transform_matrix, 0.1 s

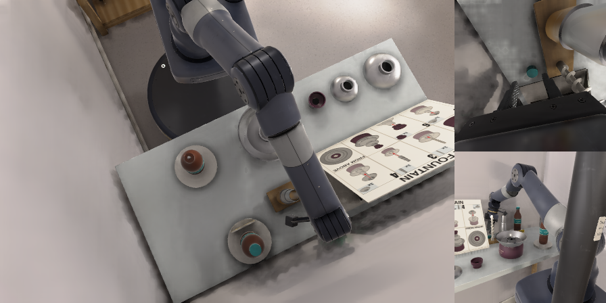R 660 181 917, -4 21 -98, -99 -14 1, 50. Camera 567 -68 1871, -15 5 -99, 30 95 0
matrix: 0.130 -0.991 -0.044 0.660 -0.968 -0.136 0.211 0.181 -0.215 0.015 -0.977 0.917; gripper: 0.050

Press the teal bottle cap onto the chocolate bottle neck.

matrix: 0.130 -0.991 -0.041 0.659 -0.968 -0.136 0.211 0.185 -0.214 0.012 -0.977 0.895
